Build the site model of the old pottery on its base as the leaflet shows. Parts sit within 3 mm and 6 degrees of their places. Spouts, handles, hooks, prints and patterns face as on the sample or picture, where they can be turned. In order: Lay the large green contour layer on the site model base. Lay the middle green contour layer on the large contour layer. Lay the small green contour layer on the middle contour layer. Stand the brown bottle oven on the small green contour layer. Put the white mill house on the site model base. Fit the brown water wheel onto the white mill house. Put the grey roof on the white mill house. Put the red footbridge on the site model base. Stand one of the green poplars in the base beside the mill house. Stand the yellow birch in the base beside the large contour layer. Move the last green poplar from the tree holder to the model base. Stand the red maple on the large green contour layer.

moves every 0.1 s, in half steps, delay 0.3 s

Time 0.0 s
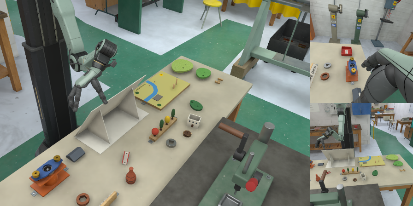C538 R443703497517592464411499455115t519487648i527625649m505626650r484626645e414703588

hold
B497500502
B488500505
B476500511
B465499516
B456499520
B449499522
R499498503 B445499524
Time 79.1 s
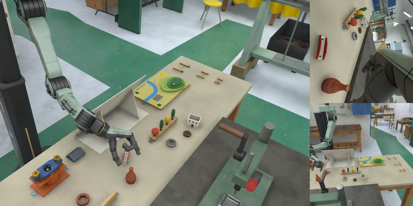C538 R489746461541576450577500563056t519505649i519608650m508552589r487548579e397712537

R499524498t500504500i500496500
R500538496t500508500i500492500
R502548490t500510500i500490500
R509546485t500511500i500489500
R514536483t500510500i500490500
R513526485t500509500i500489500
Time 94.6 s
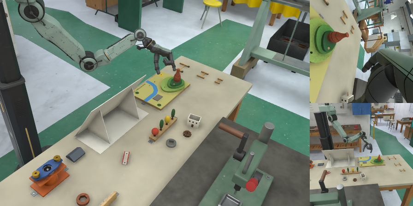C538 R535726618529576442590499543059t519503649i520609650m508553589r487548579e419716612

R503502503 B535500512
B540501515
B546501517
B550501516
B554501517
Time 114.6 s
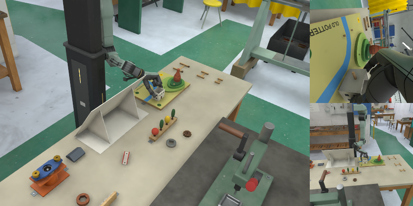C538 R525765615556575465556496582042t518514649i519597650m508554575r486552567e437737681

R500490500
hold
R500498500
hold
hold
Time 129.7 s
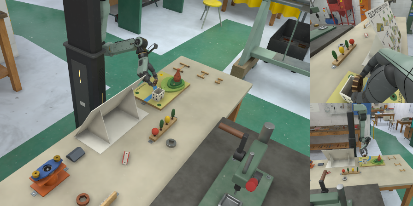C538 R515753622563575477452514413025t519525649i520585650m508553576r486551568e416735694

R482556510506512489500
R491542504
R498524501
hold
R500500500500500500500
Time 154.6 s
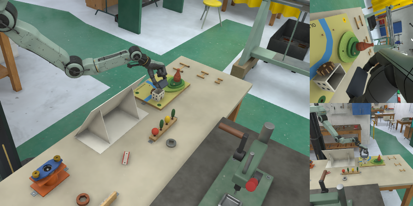C538 R526747613550579464558501582047t520511649i520600650m508554576r486552568e402712581

R500516500t502522498
hold
hold
hold
R502500499501500502500
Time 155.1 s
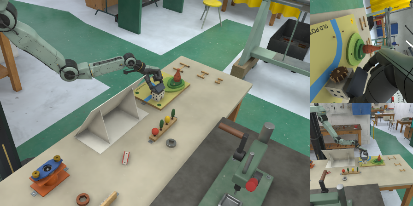C538 R524755614552577463558500582047t520511649i520600650m508554576r486552568e398715582

R504502500501500506500
R506504499499498513500
R506504499500498515500
R504504500502500514500
R500506500
R500504500
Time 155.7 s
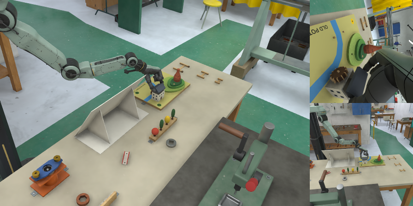C538 R525755614548580463557504582047t520511649i520600650m508554576r486552568e403711582

R503506501
R505502502
R501504502499500494500
R496508502498500486500
R491512500498500486500
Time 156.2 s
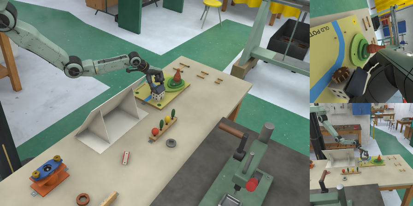C538 R526757614543583464557506582047t520511649i520600650m508554576r486552568e405709582

R493508499501500487500
R496506500500500491500
hold
hold
hold
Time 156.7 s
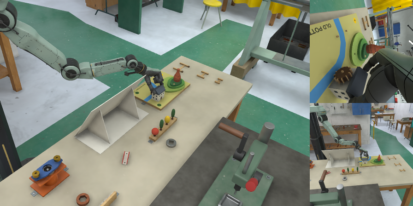C538 R525759614552577464557500582047t520511649i520600650m508554576r486552568e399714582

Rt501517499i501483499
Rt500507500i500493500
Rt500499500i501500500
Ri501500500
Rt500499500i500501500
hold
Rt500498500i500502500
Rt500494500i500507500m500499503r500499503
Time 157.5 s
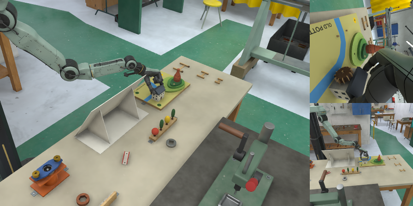C538 R525759615552577464557500582050t520508649i520602650m508554576r486552568e399714582

Rt500493500i500508500m500500507r500499506
Rt500495500m500500507r500499506
Rm500500507r500499506
Rt499500500m500499506r500499505
Rm499499505r500498505
Rr500499503
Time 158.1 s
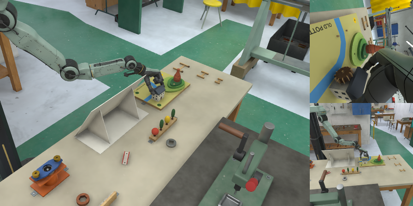C538 R525759615552577464557500582061t520502649i520610650m508553583r486550574e399714582

Rm500500502
R496488502
R493474503
R491458504
R492448501500502504500
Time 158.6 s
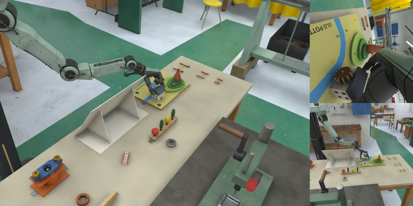C538 R525759615552577464557500582060t519502649i520610650m508552589r486548579e399714582

R509450485500504511500
R528460464501508517500
R545466443502510525500
R553468431504512529500
R548468416506514530500
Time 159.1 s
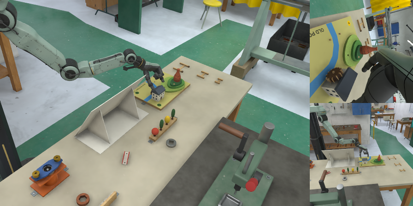C538 R524747613548580463559502581060t519502649i520610650m508552590r486548579e403710582

R535472404510516528500
R518476396515518524500
R499484392520520520500
R483494392522520515500
R473500394524520509500
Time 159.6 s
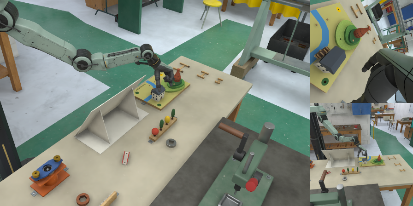C538 R535740591520591464567514573060t519502649i520610650m508552590r486548579e423690572

R465504395523520507500
R462506397523520507500
R460510398523520507500
R460512398522520510500
R462514397521522513500
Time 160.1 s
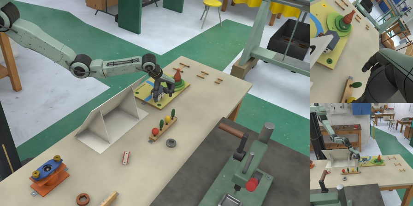C538 R528739562504598482578508562060t519502649i520610650m508552590r486548579e420695554

R462516399521522513500
R461518399521522513500
R460518398519522514500
R461520399519520514500
R462522399519520514500
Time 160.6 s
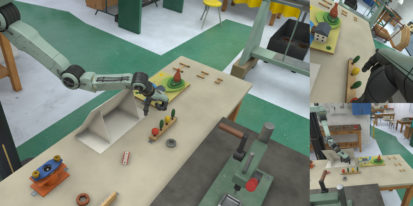C538 R517743535493600504589504546060t519502649i520610650m508552590r486548579e414698537

R461524399519522514500
R459526400518524512500
R454530404517524508500
R451532408515524504500
R445538413514526498500
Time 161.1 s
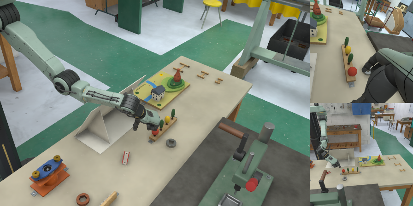C538 R505749507484595525596509528060t519502649i520610650m508552590r486548579e411693520

R440544417512528493500
R443544429509528492500
R451538443507524491500
R463528460503516492500
R476518475502510495500
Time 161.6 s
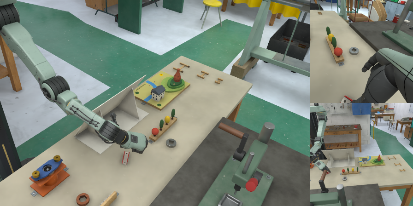C538 R491760484493590542600506504060t519502649i520610650m508552590r486548579e398698509

R488510488501506497500
R496506495
R499500498
R500498500500500500500
hold
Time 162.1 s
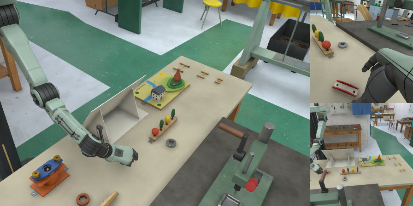C538 R484765476503589545600500492060t519502649i520610650m508552590r486548579e391703508

R500500500
hold
R501502508t500503500i499497500
R500506520t500507500i499494500
R502514534t500510500i500491500
R504522544500502500500t500511500i500490500
R502532540t500510500i500490500
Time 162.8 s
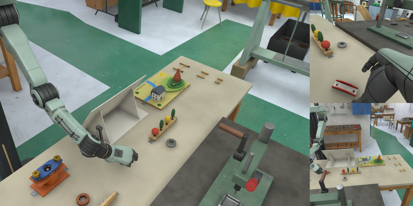C538 R484766477503589545600500492058t519503649i519609650m508552590r486548579e391705509

R501540528t500510500i500490500
R502536514t500510500i500490500
R500528509t500502499i500495499m500500499
R500516504t500498500i500498500m500501500
Rt500499500i500498500
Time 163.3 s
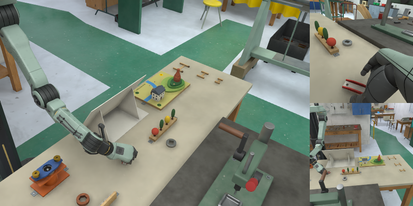C538 R485774486504589545600500491034t519519649i519593650m508552590r486548579e389710515

Ri500499500
Rt500509499i501490499m500500498r500500498
Rt501517498i502483497m500499496r500500496
Rt501519497i502482496
Rt501515497i502486497m500500496r500500497
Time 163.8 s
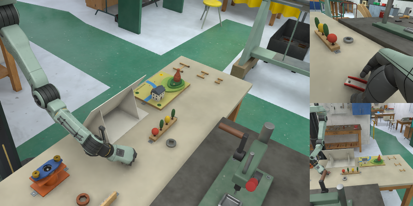C538 R485776486504589545600500491030t519521649i520588650m508553589r486548579e389710515

Ri501492498m500500496r500500497
Rt500504500i500496500m500500496r500500497
R500498500t500501500i500498500m500500496r500501497
R500486500m500500496r500501497
R501472502t500505499i501495499m500500496r500501497
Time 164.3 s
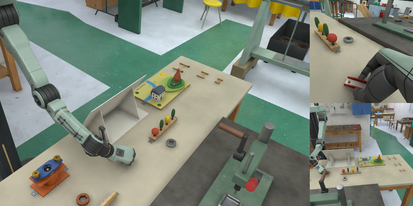C538 R485777486504589545600500491010t520535647i521575648m508552583r486549574e389710515

R506454504501500502500m500501497r500501497
R513436510501498506500t501507499i501494499m500501498
R530422518505498515500m500501498r500501498
R547414528507498521500t501508498i501492498m500501499r500501499
R555416541506496524500t501509498i501490497r500501499
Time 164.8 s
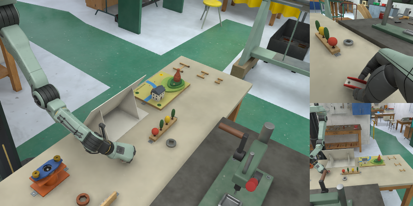C538 R485769487503589545600501491011t520534648i521575649m508553577r486550569e390710516

R556422554505498522500t501511498i502489497
R554434568503500516500t501509498i502491497
R550448581500502511500t501511497i502489497
R548460590501504506500t501513497i501487496
R546468596501506502500t501514496i501486496
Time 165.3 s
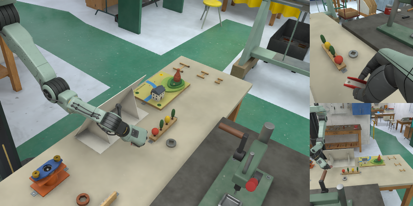C538 R498747498486586550598520493011t520534648i521575649m508554576r486551567e406696517

R543476599500506500500
R541480600498506501500t502516496i503484495
R539482601498508501500
R538484603499508498500
R537486604498508496500
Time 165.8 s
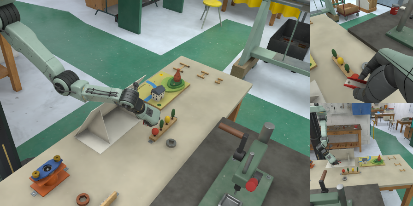C538 R511737524484585550596525489010t520535648i521575649m508554576r486552567e413697530

R532488604497510497500t502513497i502486496
R530486605497510497500t501511498i501488497
R528484605498510496500t501513497i501486496
R525486607498512496500t502515496i502485495
R523488608497512497500t502516496i502484495
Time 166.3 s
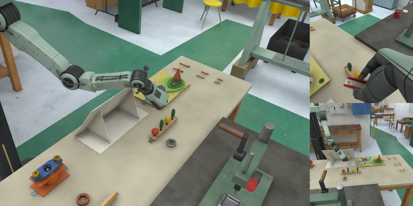C538 R521733552489587549595523480010t520535648i522574650m508554576r486552567e416699546

R519488608497512497500
R517488608496514495500t502516495
R515490609496516495500
R511492611496516495500
R507500611496514495500
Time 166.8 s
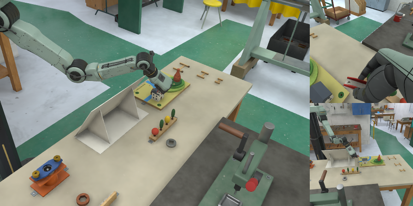C538 R528730582497588547593520469010t520535648i521574650m508554576r486552567e417699563

R502508610496514495500
R495520609496514495500t502513497i502486496
R487530606497514493500t501508498i501491497
R480542598497512493500t501505499i501493498
R473552593496512491500t501506499
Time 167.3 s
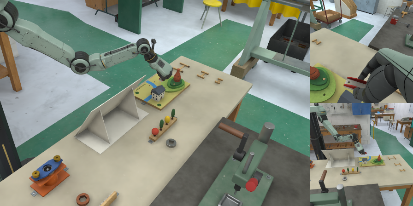C538 R530730612507590543588515455010t520535648i521574650m508554576r486552567e416698581

R466564582498510490500
R461572576499508492500i501494498
R461576571499508492500
R462576569500506489500
R467574554500504491500t501508498i501493498
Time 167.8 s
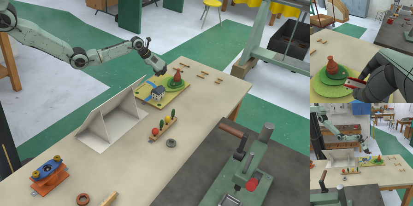C538 R524745638518590539583507445011t520534649i521574650m508554576r486552567e407703594

R477568536500504496500t501507498
R488554518
R498536505t501508498
R500516500500500500500t501507499
hold
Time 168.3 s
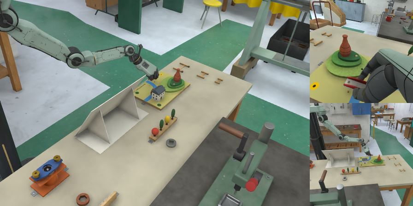C538 R516764652526589537581501441011t520534648i521574649m508554576r486552567e402704601

hold
R500500500
hold
hold
R501502497
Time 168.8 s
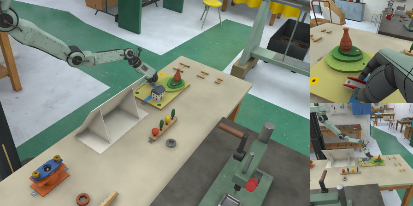C538 R516768652526589537581501441011t520534649i521574649m508554576r486552567e402704601

R501506497498500501500
R501508497
R501508497
R499510498
R499510498
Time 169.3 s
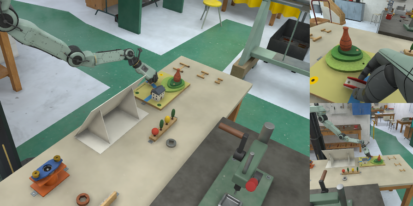C538 R516769652526589537581501441011t520534649i521574649m508554576r486552567e403703602

R500508500
R500510500
R500510500
R500510500
hold
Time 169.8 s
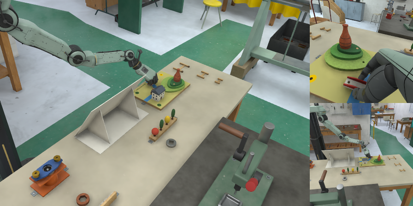C538 R516771652526589537581501441011t520534649i521574649m508554576r486552567e403702602

Rt500508498
Rt500507498
Rt500509498i501492498
Rt500508498i501493498
Rt500503499i500497499
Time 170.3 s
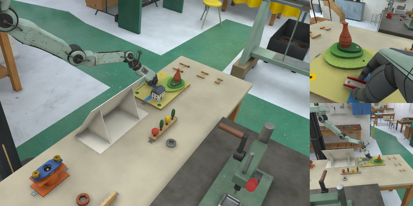C538 R516772652526589537581501441011t520534648i521574649m508554576r486552567e403702602

Rt500499500i500501500
hold
R500502500t500499500i500501500
Rt500499500i500501500
Rt500497500i500503500
Rt499493500i499507500m500500502r500499503
Rt499492500i499507500m500498508r500498507
Rt498493500i499506500m500498509r500497508
Ri499504501m500499509r500498508
Rt498497501i499503501m499500506
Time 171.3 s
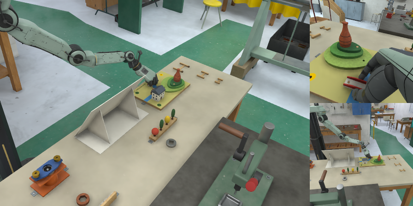C538 R516773652526589537581501441019t521529648i520581649m508554577r486551569e404702602

Rt499499501m499501504r500500504
Rt500504500i500498500r500500501
R500502500t501509499i501493499m500500498r500501498
R499494498t501508499i501494499m500500496r500500496
R498480496i500497499
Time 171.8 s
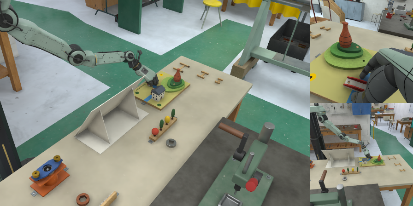C538 R516772652526589537581501441026t519524649i520586650m508552588r486548579e403702602

R495464493t499496501i499505501m500500503r500500503
R493454490m500500503r500500504
R494460492t499496500m500500503
R496472495m500500502
R499486498
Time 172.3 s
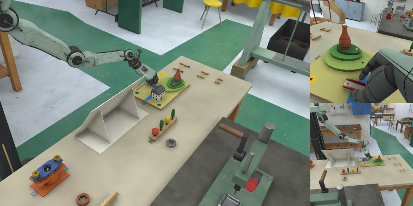C538 R515767650526589537581501441019t520529649i520583650m508552587r486548578e400706600

hold
hold
hold
hold
Rt500497501i500505501m500500504
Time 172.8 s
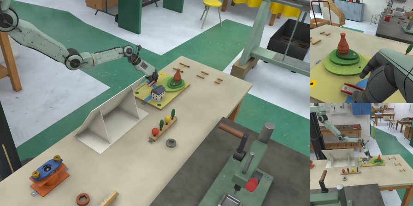C538 R515762649526589537581501441023t519527648i520585650m508552590r486548580e399707599

Rt500485503i502514502m499505524
Rt500476502i505528501m497530549
Rt500467498i506529499m498557552
Ri507523497m501565532
Rt500485497i507512497m503536511
Rm502520500
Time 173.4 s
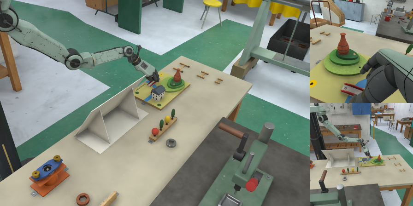C538 R515762649526589537581501441076t519502651i524613652m505581641r486548580e400707599

hold
hold
R492492497t500501500i500500499m500500499
R483482492t500504501i500497500m500495500
R473470488t500507501i500494499m500492500
